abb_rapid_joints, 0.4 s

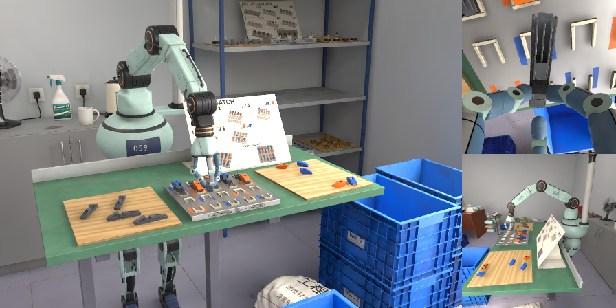R joints -6 55 68 -2 43 -43, 668 66 86, 17 0 -99, 63 77 11, 27, tips 0 -16 146, 13 8 146, -29 17 147. Torso joints 311. Base. Camera 1967 -436 603, -87 39 -29, 41 91 -1
MoveAbsJ [-5.8,54.9,67.5,-2.0,42.7,-42.8], vmax, fine, tool0;
g_MoveTo 27.3;
Set_thumb [0.0,-15.7,146.3];
Set_index [12.7,8.4,146.3];
Set_middle [-29.3,17.2,147.1];
Set_torso [310.9];
Set_base [0.0,0.0,0.0];

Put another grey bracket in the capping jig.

MoveAbsJ [-14.4,61.6,53.7,-2.0,49.7,-42.8], vmax, fine, tool0;
g_MoveTo 12.4;
Set_thumb [0.0,-12.3,144.8];
Set_index [7.9,2.6,143.4];
Set_middle [-29.4,17.3,147.0];
Set_base [-0.2,0.1,0.0];
